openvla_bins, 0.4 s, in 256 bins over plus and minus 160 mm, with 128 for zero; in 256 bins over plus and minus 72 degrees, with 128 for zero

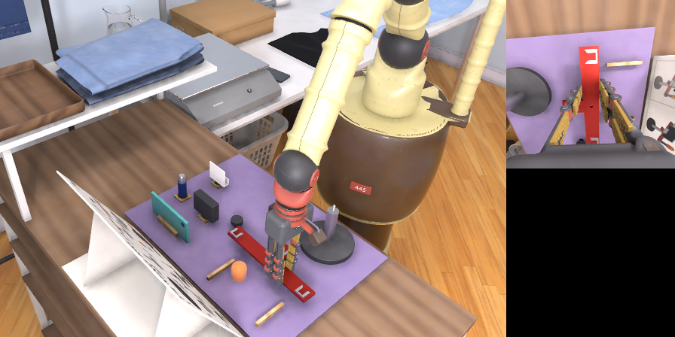R 65 220 1109, -5 78 62, -75 38 -54, 35. Camera 1741, 5 -78 -62

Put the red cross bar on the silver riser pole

129 119 120 128 128 128 49
